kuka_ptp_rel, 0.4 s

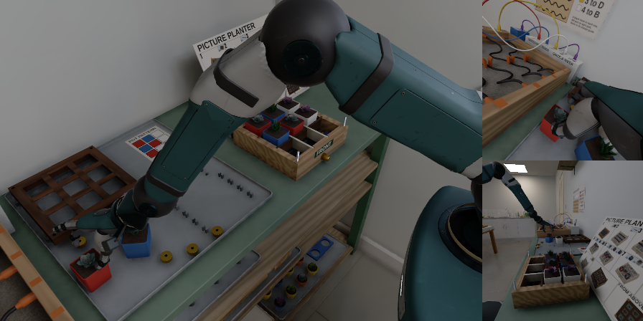R joints -16 53 95 -13 28, 690 209 93, 11 32 -94, 99 -10 8, 81, tips 15 30 123, 26 143 97, 4 110 125. Torso joints 701. Base. Camera 220 476 730, 35 -68 -65, -89 -45 -1

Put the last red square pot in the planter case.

PTP_REL {A1 -0.10, A2 2.19, A3 -0.26, A4 -2.98, A5 1.29}
GRIP(82.2)
